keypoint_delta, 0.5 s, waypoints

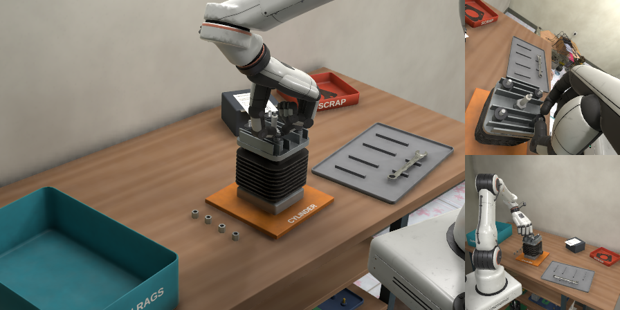R 113 716 1350, 1 100 0, 88 -1 47, 5, tips 24 47 155, 25 83 157, 9 63 96, -14 59 86, -30 57 77. Base. Camera 904, 1 49 87, 100 -2 0

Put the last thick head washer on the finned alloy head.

R501507501503500501495500497t501509496i502492496m500500495r499502495l500502496 B500500500
